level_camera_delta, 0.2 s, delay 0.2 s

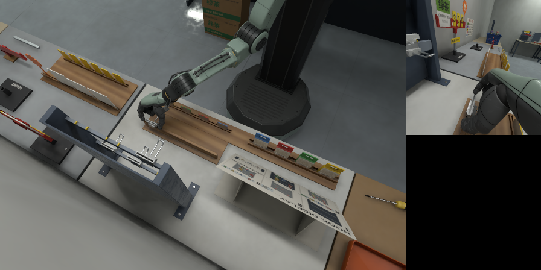R -299 929 475, -23 90 -38, -88 -2 48, 45, tips 20 12 149, 20 100 150, 8 52 89, -13 49 80. Base. Camera 997, -8 91 40, 100 8 0

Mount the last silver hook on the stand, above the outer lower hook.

R499501500500500500492t500506500i500495500m500500500r500500499 B500500500
